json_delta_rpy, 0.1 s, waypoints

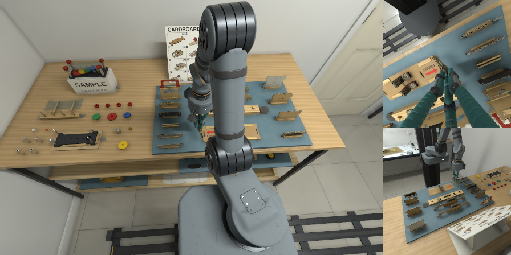R 465 103 93, 0 1 -100, -28 96 1, 9. Base. Camera 10 164 775, 54 -3 -84, -6 -100 0

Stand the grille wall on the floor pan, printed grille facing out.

{"arm": {"position": {"x": -9.6, "y": -26.3, "z": -10.3}, "rotation": {"roll": -0.2, "pitch": 0.0, "yaw": -14.3}, "grip": 0.06}}
